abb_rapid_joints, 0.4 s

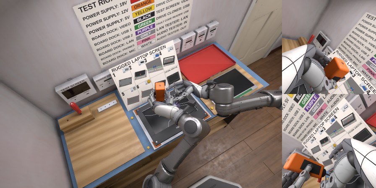R joints 51 41 -56 117 19 -49 148, 673 34 1035, 21 95 -25, 91 -28 -30, 45, tips 12 9 133, 16 93 135, 7 47 80, -11 43 71. L joints 41 18 -41 118 -25 -98 134, 682 93 1081, 86 -40 -33, -42 -91 1, 35, tips 14 -24 134, 26 -75 135, 7 -76 136, -11 -77 131. Torso joints 679. Base. Camera 335 300 1726, 51 -17 -85, -46 -88 -10
T_ROB_R: MoveAbsJ [51.2,41.1,-56.2,116.9,18.7,-49.2,147.8], vmax, fine, tool0;
T_ROB_R: g_MoveTo 45.2;
T_ROB_R: Set_thumb [11.8,8.6,133.3];
T_ROB_R: Set_index [16.3,93.4,135.0];
T_ROB_R: Set_middle [7.1,46.7,80.4];
T_ROB_R: Set_ring [-10.6,43.2,71.1];
T_ROB_L: MoveAbsJ [41.0,18.3,-40.6,118.3,-25.0,-98.1,133.9], vmax, fine, tool0;
T_ROB_L: g_MoveTo 35.5;
T_ROB_L: Set_thumb [14.3,-24.1,133.7];
T_ROB_L: Set_index [25.8,-75.3,135.4];
T_ROB_L: Set_middle [6.9,-76.2,135.5];
T_ROB_L: Set_ring [-11.1,-77.1,131.4];
Set_torso [678.9];
Set_base [0.0,0.0,0.0];

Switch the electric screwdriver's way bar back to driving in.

T_ROB_R: MoveAbsJ [55.0,45.2,-59.1,117.8,24.2,-48.4,142.3], vmax, fine, tool0;
T_ROB_R: g_MoveTo 28.7;
T_ROB_R: Set_thumb [14.5,20.6,121.9];
T_ROB_R: Set_index [16.4,81.0,123.3];
T_ROB_R: Set_middle [7.1,46.7,79.6];
T_ROB_R: Set_ring [-10.6,43.1,70.4];
T_ROB_L: MoveAbsJ [39.6,21.6,-37.0,118.8,-23.1,-96.5,133.4], vmax, fine, tool0;
T_ROB_L: g_MoveTo 20.7;
T_ROB_L: Set_thumb [15.3,-67.1,116.7];
T_ROB_L: Set_index [23.1,-51.4,127.4];
T_ROB_L: Set_middle [6.0,-62.0,131.3];
T_ROB_L: Set_ring [-11.1,-70.3,129.5];
Set_base [-0.1,0.0,0.0];
